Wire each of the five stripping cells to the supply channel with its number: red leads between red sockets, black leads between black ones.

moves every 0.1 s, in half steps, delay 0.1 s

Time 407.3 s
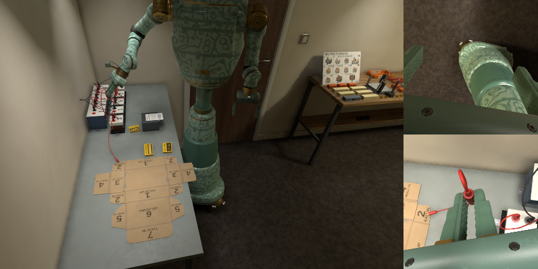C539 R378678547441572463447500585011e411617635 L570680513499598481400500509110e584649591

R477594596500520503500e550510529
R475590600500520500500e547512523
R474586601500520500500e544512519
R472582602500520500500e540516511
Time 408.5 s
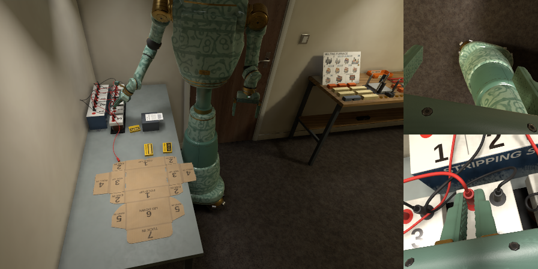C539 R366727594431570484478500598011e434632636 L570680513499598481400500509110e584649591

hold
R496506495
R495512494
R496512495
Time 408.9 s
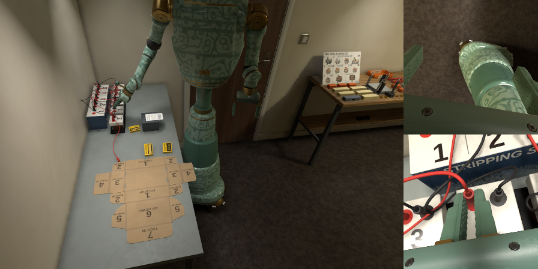C539 R365728593431570484478501598011e434632636 L570680514499598481400500509110e584649591

R499510498
R500510500
R500510500
hold
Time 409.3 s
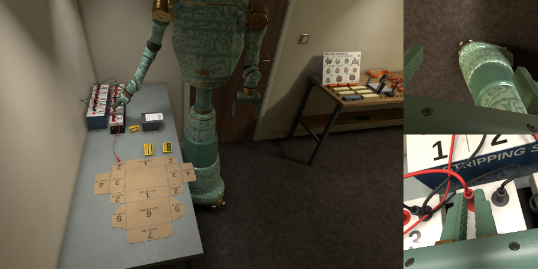C539 R365730593430570484479500598011e435634633 L570680514499598481400500509110e584649591

hold
hold
hold
R499516498
R499528498
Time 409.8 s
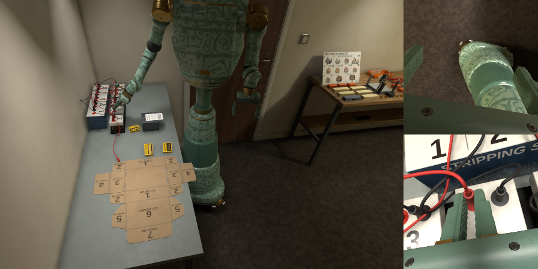C539 R365730593430570484478500598011e435634633 L570680513499598481400500509110e584649591

R499530498
R499534498
R499532498
R499524498
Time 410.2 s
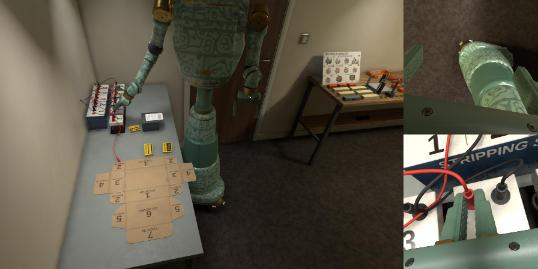C539 R365733593428568484478500598011e437637629 L571680513498598481400500509110e585649591

R499516498
R499506498
R500502500
R500498500
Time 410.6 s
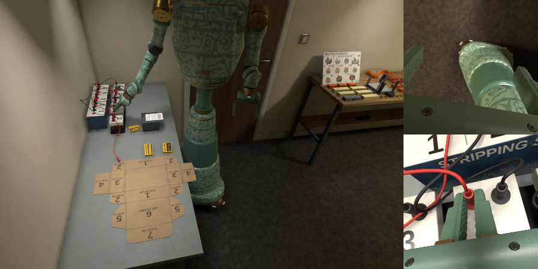C539 R365733593429569485479500598011e437637629 L571680514499598481400500509110e584649591

hold
hold
hold
R499498498499500498521
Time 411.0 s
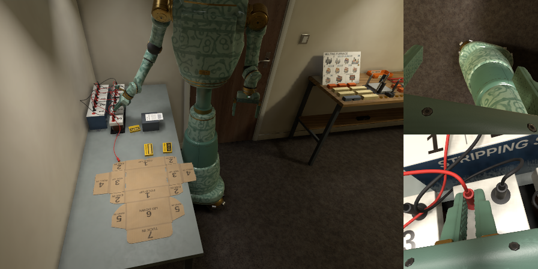C539 R365733593430570484478500598011e436636630 L570680513499598481400500509110e584649591

hold
hold
hold
R506498501
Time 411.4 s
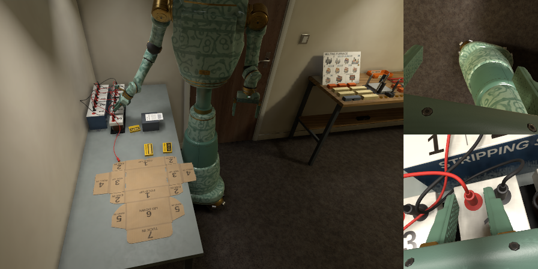C539 R365733593431570484478501598032e436636630 L570680513499598481400500509110e584649591

R525482505
R549460509e520472550
R558432505499504496500
R555408492496508488500
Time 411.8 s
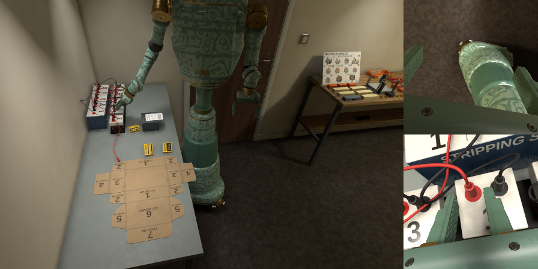C539 R370729594431570484479501598032e438633636 L570680513499598481400501509110e584649591

R535394474492512478500e475430561
R518394455489514470500e446432541
R512422426487520462500e427458505
R513456405485524453500
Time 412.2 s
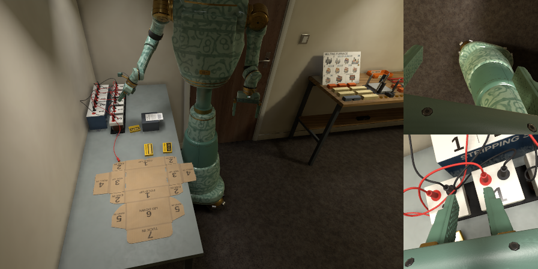C539 R378708589440579485487508599032e434620648 L570680514499598481400500509110e584649591

R517478391483526447500
R519488390483528447500
R517492388483528447500e432520429
R516492389483528447500e436518424
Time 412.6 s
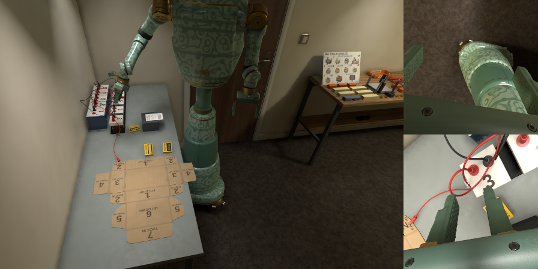C539 R382702568468593484511520597032e420620639 L570680513499598481400500509110e584649591

R517492391483528447500e446516423
R516490392483528447500e458518423
R515486395481528448500
R517486397481528448500
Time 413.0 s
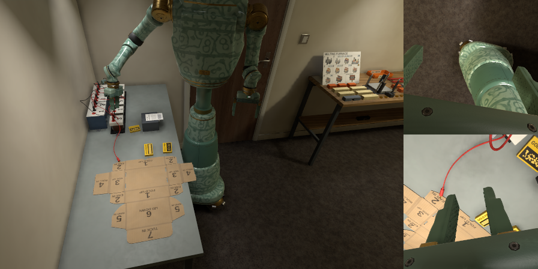C539 R385701546500597476539522589032e408624623 L570680513499598481400500509110e584649591

R516486399481528448500
R513486399481528448500
R514484393481528448500
R513484392483528450500
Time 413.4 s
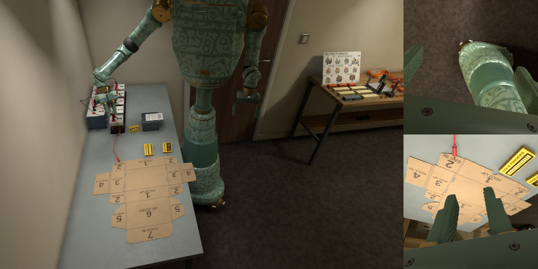C539 R388699524529587460563514576032e405629607 L570680513499598481400500509110e584649591

R511486412487522462500
R508488437491514474500
R505494468496506488500
R501498492497502497500
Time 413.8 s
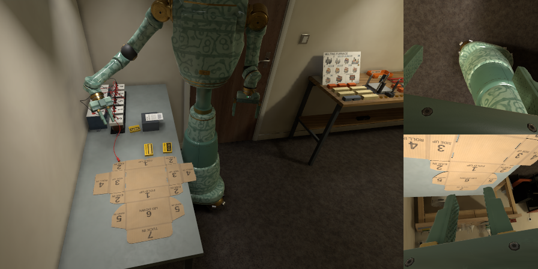C539 R390696506545572447576500565032e406632590 L570680513499598481400500509110e584649591

hold
R500500503
hold
hold
